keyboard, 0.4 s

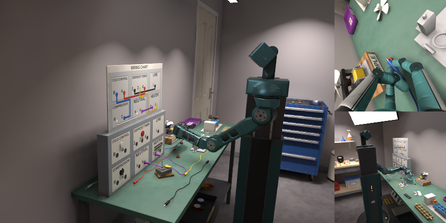R 137 586 1817, 18 70 70, -17 72 -68, 20, tips 0 30 107, 12 7 152, -10 6 148. Base. Camera 1504, 1 21 98, 100 -3 0

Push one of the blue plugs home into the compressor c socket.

> a9 r81 s11 i8 q4 l3 x15
